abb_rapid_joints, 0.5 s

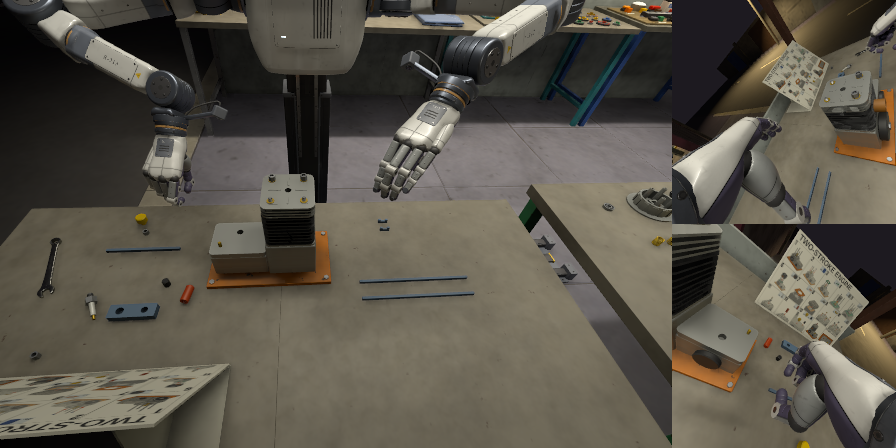R joints 64 75 -95 134 23 -66 85, 432 -287 135, 4 -1 -100, 99 -13 4, 10, tips 17 29 106, 18 65 108, 6 43 74, -10 40 66, -21 39 60. L joints 103 59 -110 114 81 -33 15, 545 154 273, 12 -13 -98, -69 70 -18, 96, tips 15 19 119, 21 -112 121, 4 -112 122, -12 -113 118, -28 -111 98. Torso joints 729. Base. Camera 992 -19 626, -69 10 -72, 9 99 5
T_ROB_R: MoveAbsJ [64.2,75.4,-94.7,134.2,22.6,-65.6,85.4], vmax, fine, tool0;
T_ROB_R: g_MoveTo 9.7;
T_ROB_R: Set_thumb [17.2,29.4,106.4];
T_ROB_R: Set_index [17.7,65.0,107.6];
T_ROB_R: Set_middle [6.5,43.2,73.8];
T_ROB_R: Set_ring [-9.7,40.4,65.8];
T_ROB_R: Set_little [-21.4,39.0,59.6];
T_ROB_L: MoveAbsJ [103.2,58.6,-110.4,114.1,81.2,-32.6,15.4], vmax, fine, tool0;
T_ROB_L: g_MoveTo 96.0;
T_ROB_L: Set_thumb [15.2,18.6,119.3];
T_ROB_L: Set_index [20.8,-112.0,120.6];
T_ROB_L: Set_middle [4.1,-112.2,122.0];
T_ROB_L: Set_ring [-12.4,-112.7,118.3];
T_ROB_L: Set_little [-28.0,-110.5,98.0];
Set_torso [729.2];
Set_base [0.0,0.0,0.0];

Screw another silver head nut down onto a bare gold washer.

T_ROB_R: MoveAbsJ [54.2,80.8,-97.8,126.2,10.4,-63.2,105.4], vmax, fine, tool0;
T_ROB_R: g_MoveTo 9.8;
T_ROB_R: Set_thumb [16.8,28.7,106.4];
T_ROB_R: Set_index [16.9,65.1,107.8];
T_ROB_R: Set_middle [6.4,43.3,74.0];
T_ROB_R: Set_ring [-9.7,40.4,65.5];
T_ROB_R: Set_little [-21.2,39.5,59.1];
T_ROB_L: MoveAbsJ [103.1,58.5,-110.4,114.1,81.1,-32.6,15.5], vmax, fine, tool0;
T_ROB_L: Set_thumb [15.2,18.8,119.1];
T_ROB_L: Set_ring [-12.4,-112.9,118.2];
T_ROB_L: Set_little [-28.3,-110.3,97.5];
Set_base [0.0,-0.1,0.0];
